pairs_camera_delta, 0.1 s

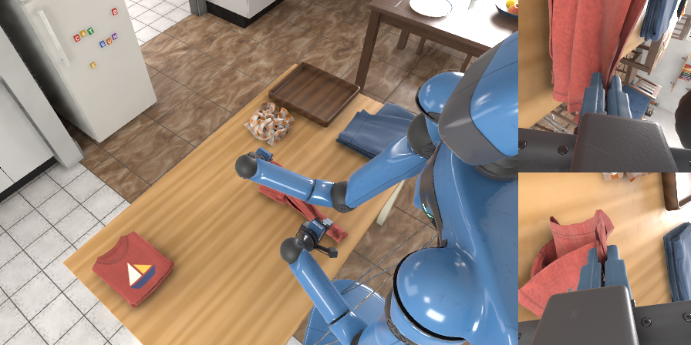R 31 -47 1388, 31 -12 94, 50 -82 -27, 7. L 228 173 1255, 59 -23 77, 34 -80 -50, 7. Base. Camera 1213, -2 -60 -80

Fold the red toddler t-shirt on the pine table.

R: position x=+0 y=-3 z=-4 rotation rx=+1.6 ry=+0.0 rz=-1.0 grip=-1 | L: position x=+1 y=-1 z=-1 rotation rx=+0.3 ry=+0.4 rz=-0.3 grip=+1 | base forward=+0 left=+0 turn_left=+0.0
